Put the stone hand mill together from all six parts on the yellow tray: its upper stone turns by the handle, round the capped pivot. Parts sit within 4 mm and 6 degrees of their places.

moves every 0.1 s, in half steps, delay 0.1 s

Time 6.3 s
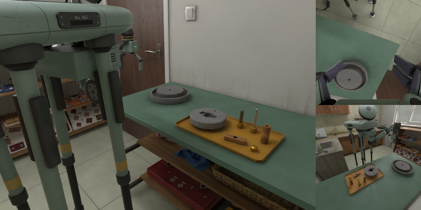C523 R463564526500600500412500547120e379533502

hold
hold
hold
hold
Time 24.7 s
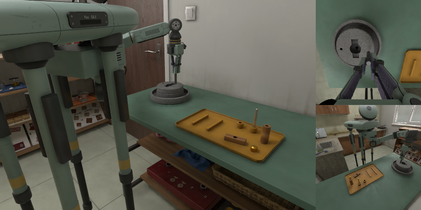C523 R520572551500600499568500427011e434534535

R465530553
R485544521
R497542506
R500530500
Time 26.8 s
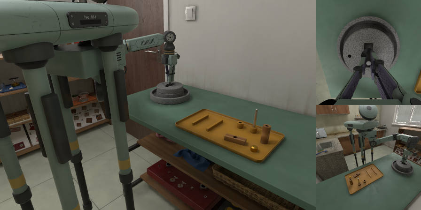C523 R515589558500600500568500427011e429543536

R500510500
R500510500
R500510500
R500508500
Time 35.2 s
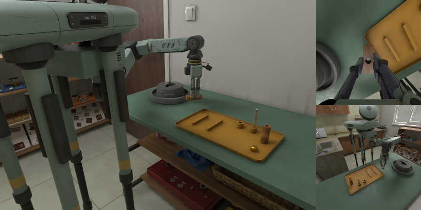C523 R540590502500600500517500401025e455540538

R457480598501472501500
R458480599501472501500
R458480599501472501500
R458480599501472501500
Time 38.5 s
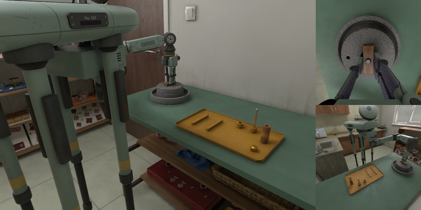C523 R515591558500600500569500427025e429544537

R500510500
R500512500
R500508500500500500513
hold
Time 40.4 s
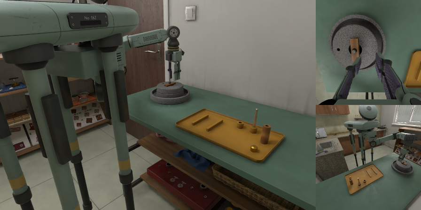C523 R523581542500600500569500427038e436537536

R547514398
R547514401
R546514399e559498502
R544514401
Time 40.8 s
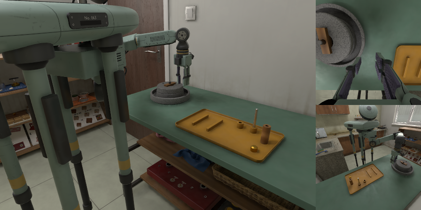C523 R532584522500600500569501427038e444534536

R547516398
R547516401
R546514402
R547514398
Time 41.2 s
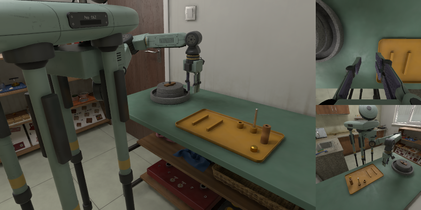C523 R543587501500600500569501427038e460533535

R546514399e587500477
R544514401e593528479
R546514399e596528471
R549514399e594512458
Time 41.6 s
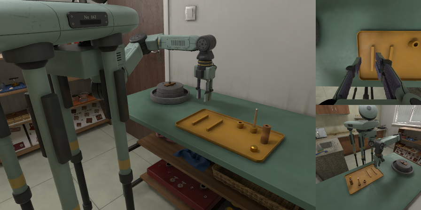C523 R554590476499600500568500427038e485535528

R547514401
R547514398
R547514398
R546514399
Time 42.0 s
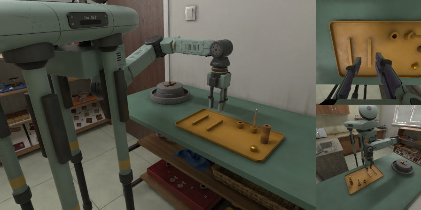C523 R563593457499600500569501427038e499535520

R546514399
R547514401
R549514399
R546514402
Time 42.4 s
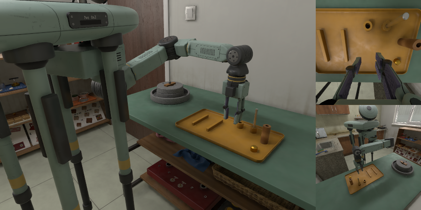C523 R574596435499600500569501427038e516535504

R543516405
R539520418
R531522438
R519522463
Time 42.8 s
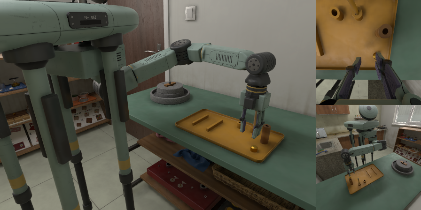C523 R583600414499600500568501427038e528538485

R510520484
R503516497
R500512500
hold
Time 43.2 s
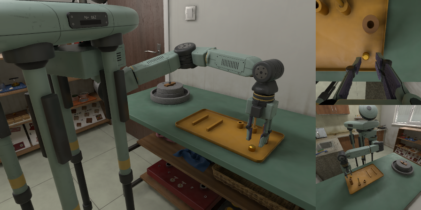C523 R586604409500600500569500427038e531541481

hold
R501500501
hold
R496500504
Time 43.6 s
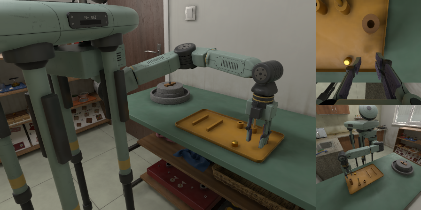C523 R586605409500600500569500427038e531541481

R472494520
R449490534
R444490540e471490558
R449492537
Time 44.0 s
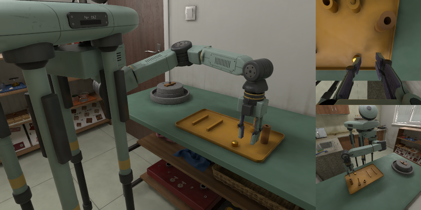C523 R577603415501600500568499427038e526539490

R463500529
R480508514
R492510506
R499510501
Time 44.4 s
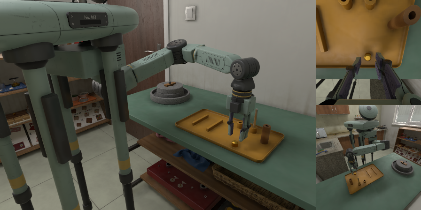C523 R572604419500600500568500427038e523538495

hold
hold
hold
R496518499
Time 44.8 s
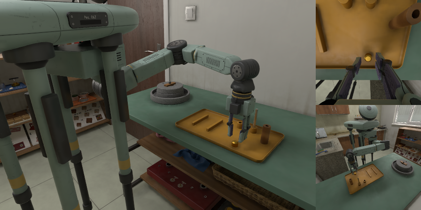C523 R572605419500600500568500427038e523539495

R494536497
R494538497
R499528499
R500514500
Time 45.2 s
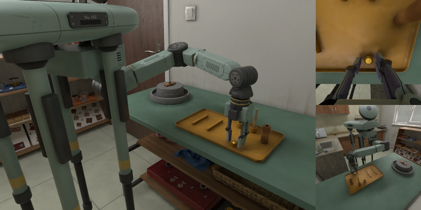C523 R571612419500600500568500427038e524542495

hold
hold
R500500500500500500473
hold
hold
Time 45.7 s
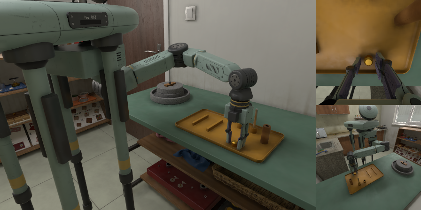C523 R571613419500600500568500427037e524542495

hold
hold
hold
hold
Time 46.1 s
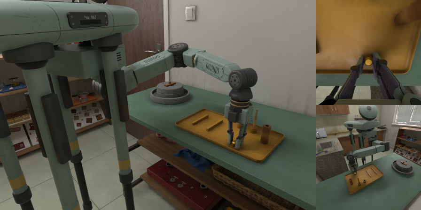C523 R571613419500600500568500427022e524542495

hold
hold
hold
R494480514
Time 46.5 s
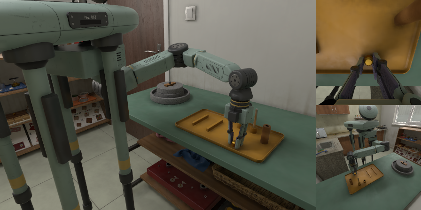C523 R571613419500600500568500427022e524542495

R488462533
R476460561
R467470585
R461478599
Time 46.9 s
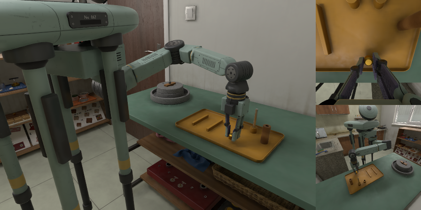C523 R568607426500600500568500427022e519538501

R461480599
R463480598
R463482601e420500564
R461482599e417502559
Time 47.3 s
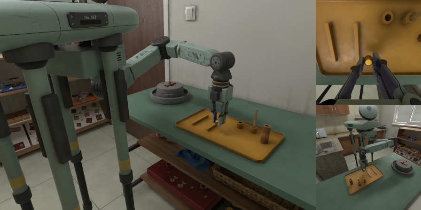C523 R559602447501600500568499427022e502536518

R461482599e416502552
R461480602e413500546
R461480599e413504540
R461480599
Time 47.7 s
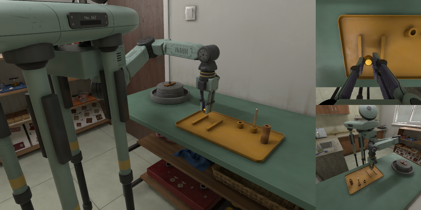C523 R551598469500600500568499427022e483536529

R461482599
R463482598
R463482598
R463480601
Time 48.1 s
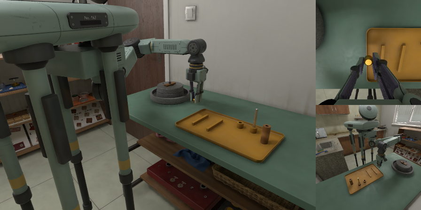C523 R542594490500600499568499427022e464538536

R461480599
R460480601
R463480598
R463482598
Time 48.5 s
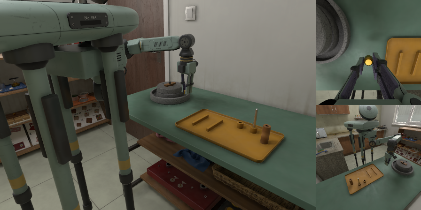C523 R532589514500600499568499427022e444540538

R463482601
R463482598e459510499
R463480598e465510499
R463482598e465486490
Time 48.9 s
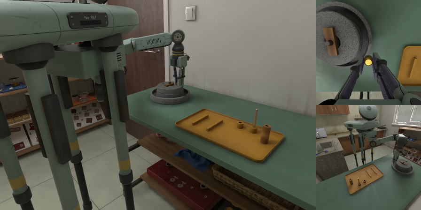C523 R525585533500600499568499427022e436541537

R464484594e472470486
R470490579e479482490
R475498562
R488508535
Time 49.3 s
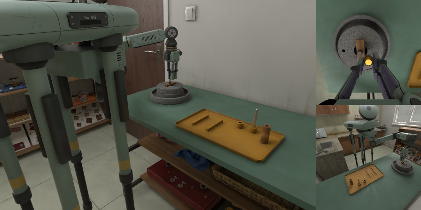C523 R517582553500600499568499427022e430538535

R494514517
R497514506
R499510501
hold
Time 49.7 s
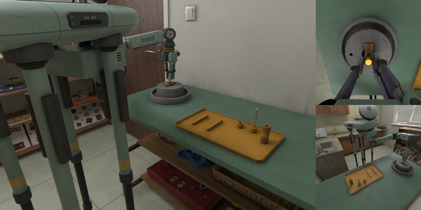C523 R515585558500600500568500427022e429540536

R501502499
hold
hold
hold
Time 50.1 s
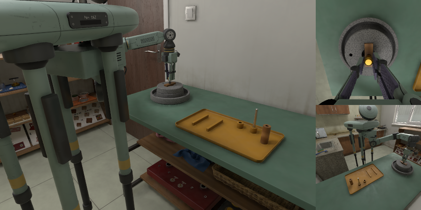C523 R515585558500600500568500427022e429540536

R500504500
R501508501
R501510501
R501510499
R500510497
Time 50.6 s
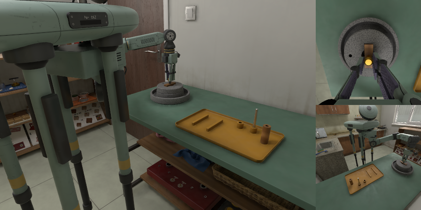C523 R515587558500600500568500427022e429540536

R500510500
R500510500
R500510500500500500514
hold
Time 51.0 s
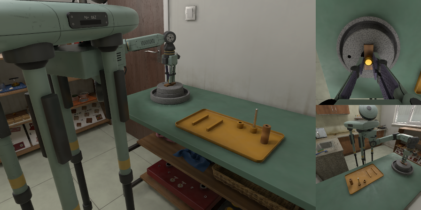C523 R515589558500600500568500427022e429541536

hold
hold
hold
hold
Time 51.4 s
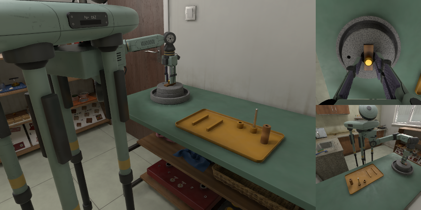C523 R515589558500600500569500427036e429542536

R503476497
R510452487
R529456459
R548476432
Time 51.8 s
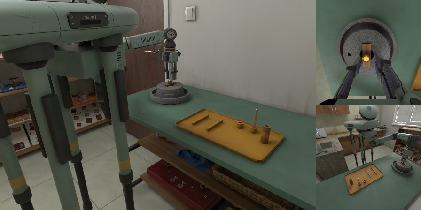C523 R518582554500600500569500427036e431538536

R562490415
R564496409500500500497
R563498410
R566498408
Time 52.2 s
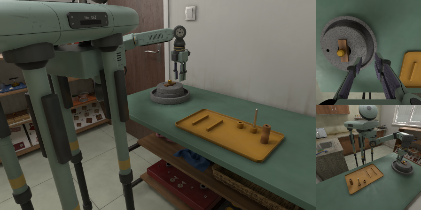C523 R530581538500600500569501427033e440535536

R564498412
R564496409
R566496408e578492489
R564496409
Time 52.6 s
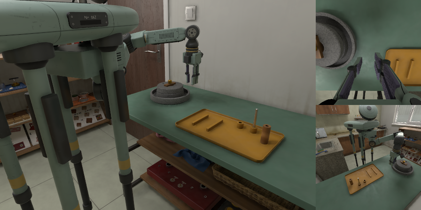C523 R544580518499600500569501427033e455531535

R566498408
R564498412
R564496412
R566496408
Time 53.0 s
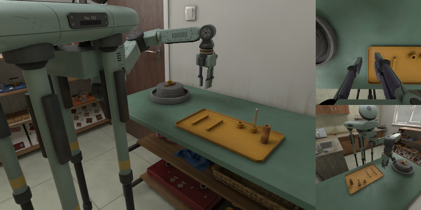C523 R559580499499600500569501427033e472529530

R564496409e587512465
R566498408499500499497e594530464
R563498410
R564498409
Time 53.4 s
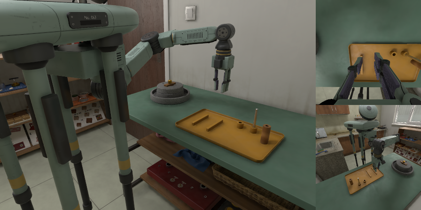C523 R573579479499600500569500427030e492530522

R564496409
R566498408
R564498412
R563500413
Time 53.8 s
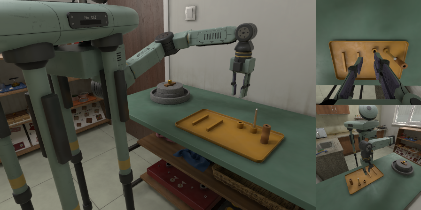C523 R587578459499600500569500427030e510531508

R553504426
R542510440
R525516466
R511520486
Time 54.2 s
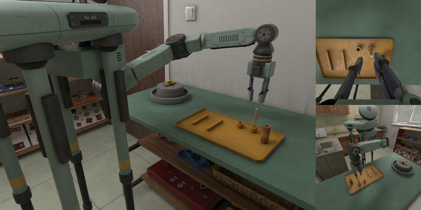C523 R598580444499600500568501427030e522532492

R504516499
R501510501
R500506500
R500502500
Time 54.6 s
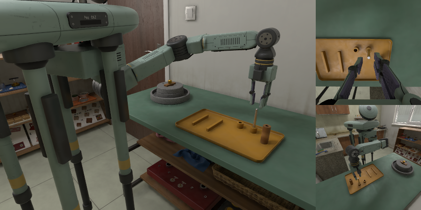C523 R599583443500600500569500427030e523534491

hold
hold
R500518500
R500540500
R499552501
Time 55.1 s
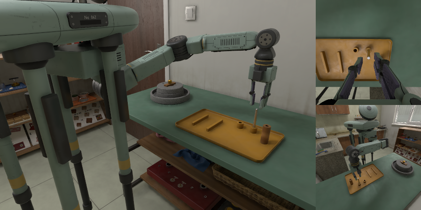C523 R599584443500600500569500427030e523534492

R499550501
R499540499
R500530497
R500514500
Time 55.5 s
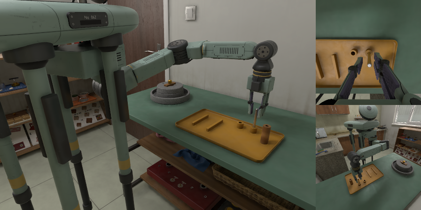C523 R598595443500600500569500427030e524539494

hold
hold
R500500500500500500470
hold
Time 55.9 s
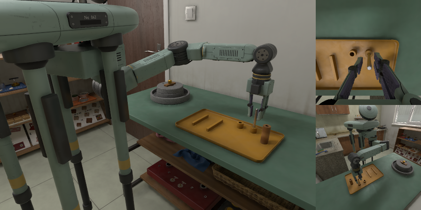C523 R598596443500600500569500427030e524540494

hold
hold
hold
hold
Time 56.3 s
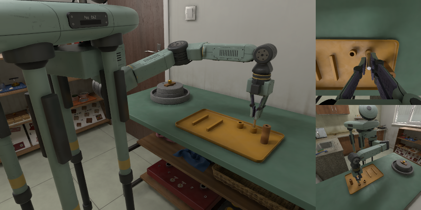C523 R598596443500600500569500427007e524540494

hold
hold
hold
hold
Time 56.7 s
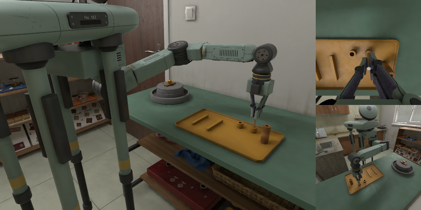C523 R598596443500600500569500427006e524540494

hold
hold
R500470500
R499442504
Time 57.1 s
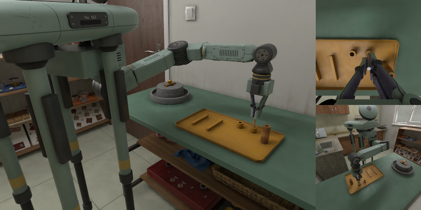C523 R598596443500600500569500427006e524540494

R486428520
R469432543
R452448565
R441468580
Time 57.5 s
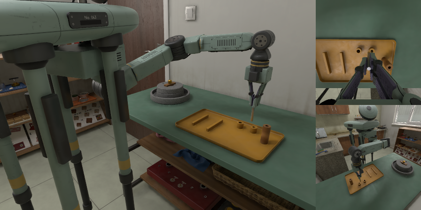C523 R595583448501600500569500427006e520533497

R436480588e434494576
R434484592
R436486591
R434488590
